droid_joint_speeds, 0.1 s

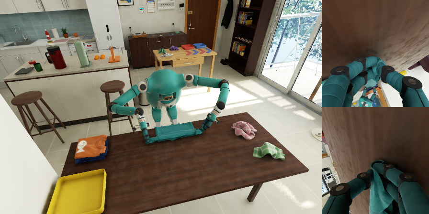R joints 58 75 -22 122 44 -65 -125, 609 -266 25, 73 13 -67, -67 -1 -74, 0, tips 0 -7 147, 12 4 148, -12 5 148. L joints 91 84 -63 99 -57 41 11, 605 187 36, 32 -69 -65, 90 0 43, 0, tips 0 7 146, 12 -5 146, -12 -3 148. Torso joints 313. Base. Camera 1502 -302 959, -81 14 -58, 20 98 -5

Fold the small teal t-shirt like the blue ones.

[0.15, 0.00, 0.03, -0.09, 0.00, 0.04, -0.06, 1.00, 0.000, 0.000, 0.000, 0.000, 0.000, 0.000, 0.000, 0.000, 0.000, 0.27, -0.17, 0.05, -0.39, 0.13, 0.49, 0.10, 1.00, 0.000, 0.000, 0.000, 0.000, 0.000, 0.000, 0.000, 0.000, 0.000, 0.000, 0.000, 0.000, 0.00]
